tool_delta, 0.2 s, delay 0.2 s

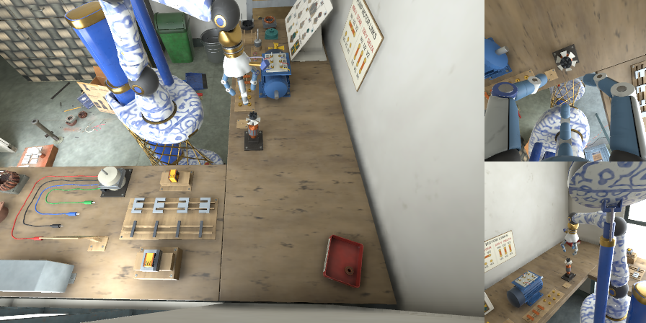R -25 551 600, 13 99 -5, -78 8 -63, 64, tips 0 -40 146, 35 20 146, -34 20 146. Base. Camera 812, -5 86 51, 100 5 0

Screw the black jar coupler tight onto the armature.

R459526454509516481501t500500500i500500500m499500501 B500500500
